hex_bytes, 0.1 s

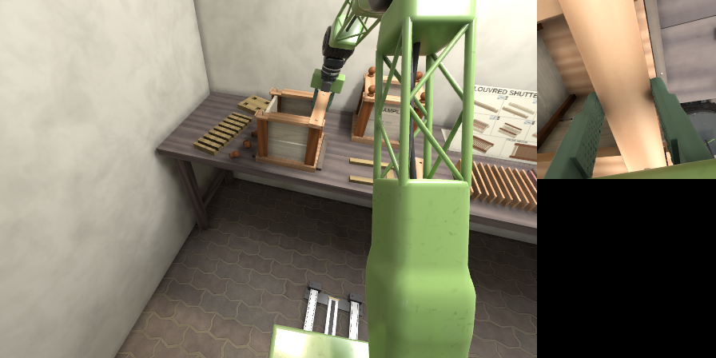R 203 499 881, -10 99 3, 95 10 -28, 46. Base. Camera 723, 0 71 70, 100 0 0

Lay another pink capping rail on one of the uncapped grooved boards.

7FD8108037EE7F7804B0A800800800
